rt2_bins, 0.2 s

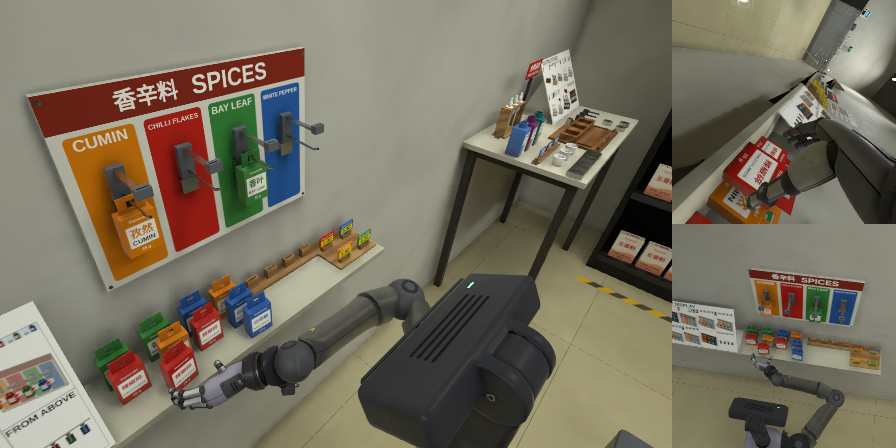R 494 108 834, 90 12 -41, -14 99 0, 80, tips 13 -7 104, 17 86 105, 3 86 106, -11 86 102. Base. Camera 32 271 1522, 53 -61 -58, -73 -68 4

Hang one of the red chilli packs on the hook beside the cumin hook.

0 128 128 127 128 128 128 1 128 128 128 128 128 128 128 128 128 128 128 128 128 128 128
